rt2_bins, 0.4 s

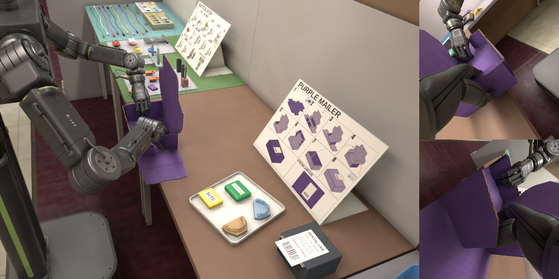R 440 -104 19, 40 2 -91, 10 99 7, 0, tips 13 34 103, 18 44 105, 1 42 104, -10 42 102, -24 42 92. L 411 130 34, -3 -2 -100, 2 100 -2, 12, tips 14 -40 101, 18 -64 105, 4 -65 104, -10 -67 102, -23 -66 91. Base. Camera 164 -1087 807, 35 73 -59, 92 -39 6

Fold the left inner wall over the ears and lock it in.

0 128 128 128 128 128 128 255 127 127 128 128 127 127 128 128 128 128 128 128 130 127 127 128 130 127 128 128 128 255 127 129 131 128 131 126 128 130 128 128 131 128 128 130 128 128 128 128
